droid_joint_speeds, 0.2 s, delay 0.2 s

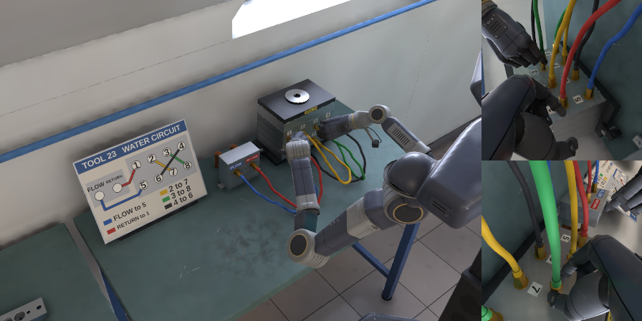R joints -4 28 -2 81 35 -58 -113, 648 -77 118, 84 -7 -54, 0 99 -12, 4, tips 16 32 124, 16 58 126, 7 45 63, -10 43 55, -22 42 51. L joints 45 45 -69 91 54 -49 -85, 615 121 147, 81 7 -58, 0 99 12, 18, tips 15 -23 124, 16 -70 126, 6 -43 74, -10 -40 66, -22 -39 60. Torso joints 656. Base. Camera -332 969 1220, 61 -42 -67, -57 -82 0

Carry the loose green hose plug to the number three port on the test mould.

[0.00, 0.05, 0.02, -0.06, 0.01, 0.00, -0.03, 1.00, -0.007, 0.002, -0.004, -0.003, 0.005, 0.001, 0.000, 0.000, 0.000, 0.000, 0.000, 0.000, 0.000, 0.000, 0.000, 0.00, 0.00, 0.00, 0.00, 0.00, 0.00, 0.00, 0.81, 0.000, 0.000, 0.000, 0.000, 0.000, 0.000, 0.000, 0.000, 0.000, 0.000, 0.000, 0.000, 0.000, 0.000, 0.000, 0.001, 0.000, 0.000, 0.00]
